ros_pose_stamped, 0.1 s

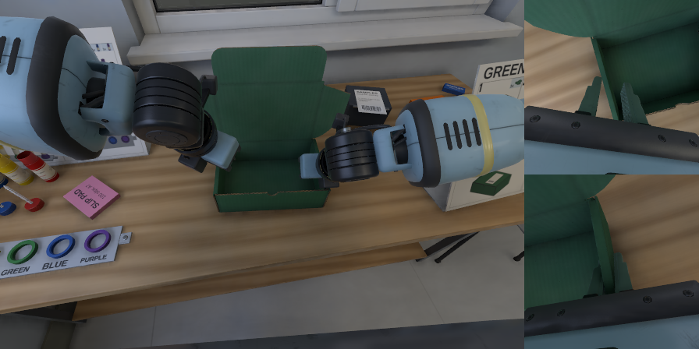R 551 -158 785, 55 -1 -83, -1 -100 1, 9. L 523 66 873, 44 -10 -89, -46 -88 -13, 30. Base. Camera 217 -4 1205, 62 -4 -79, -6 -100 0
right_pose: {position: {x: 0.5510, y: -0.1575, z: 0.7847}, orientation: {x: 0.957, y: -0.004, z: 0.290, w: 0.006}}
right_gripper: {position: 0.0091}
left_pose: {position: {x: 0.5233, y: 0.0664, z: 0.8726}, orientation: {x: -0.941, y: 0.247, z: -0.231, w: 0.009}}
left_gripper: {position: 0.0300}
base: {forward: 0.0000, left: 0.0000, turn_left: 0.000}

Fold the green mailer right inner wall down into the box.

right_pose: {position: {x: 0.5519, y: -0.1578, z: 0.7727}, orientation: {x: 0.954, y: -0.002, z: 0.299, w: 0.009}}
right_gripper: {position: 0.0071}
left_pose: {position: {x: 0.5009, y: 0.0500, z: 0.8803}, orientation: {x: -0.892, y: 0.422, z: -0.163, w: 0.012}}
base: {forward: 0.0000, left: 0.0001, turn_left: 0.000}
